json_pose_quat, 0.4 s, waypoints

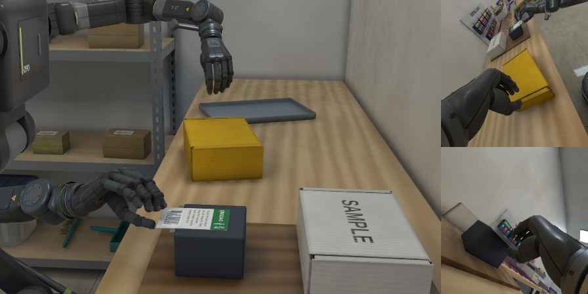R 452 -496 910, 81 -46 -37, 41 -2 91, 23, tips 15 28 124, 21 66 125, 4 66 125, -13 66 122, -27 69 110. L 516 139 983, 2 -8 -100, -25 96 -9, 18, tips 15 -30 124, 21 -64 126, 4 -64 125, -12 -64 122, -28 -66 109. Base. Camera 590 -1313 1302, -3 95 -32, 100 3 1
{"right": {"position": [0.452, -0.496, 0.910], "rotation": [0.506, 0.675, 0.481, 0.237], "gripper": 0.023, "thumb": [0.015, 0.028, 0.124], "index": [0.021, 0.066, 0.125], "middle": [0.004, 0.066, 0.125], "ring": [-0.013, 0.066, 0.122], "little": [-0.027, 0.069, 0.110]}, "left": {"position": [0.516, 0.139, 0.983], "rotation": [0.004, -0.126, 0.991, -0.043], "gripper": 0.018, "thumb": [0.015, -0.030, 0.124], "index": [0.021, -0.064, 0.126], "middle": [0.004, -0.064, 0.125], "ring": [-0.012, -0.064, 0.122], "little": [-0.028, -0.066, 0.109]}, "base": [0.000, 0.000, 0.000]}

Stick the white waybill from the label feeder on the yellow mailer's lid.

{"right": {"position": [0.472, -0.498, 0.906], "rotation": [0.506, 0.676, 0.481, 0.236], "gripper": 0.022, "thumb": [0.015, 0.027, 0.124], "index": [0.021, 0.066, 0.126], "ring": [-0.013, 0.067, 0.121]}, "left": {"gripper": 0.019, "thumb": [0.015, -0.030, 0.125], "index": [0.021, -0.063, 0.126]}}
